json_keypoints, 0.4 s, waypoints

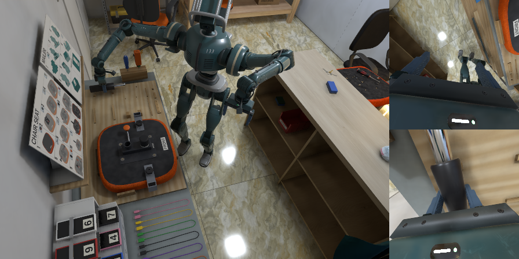R 373 -580 56, 0 0 -100, 72 70 0, 49. L 449 366 385, 0 0 -100, 0 -100 0, 110. Base. Camera 1273 504 1277, -57 -24 -78, -47 88 7
{"right": {"points": [373.7, -580.1, 175.6, 348.5, -604.3, 55.7, 398.1, -556.0, 55.5]}, "left": {"points": [449.5, 365.5, 505.4, 449.3, 300.6, 385.3, 449.5, 430.6, 385.5]}, "base": [0.0, 0.0, 0.000]}

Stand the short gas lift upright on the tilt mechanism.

{"right": {"points": [361.9, -541.9, 245.8, 346.5, -566.1, 125.6, 388.4, -524.2, 126.4]}, "left": {"points": [448.9, 366.3, 505.3, 448.9, 301.4, 385.2, 449.0, 431.4, 385.3]}, "base": [0.1, 0.2, 0.000]}
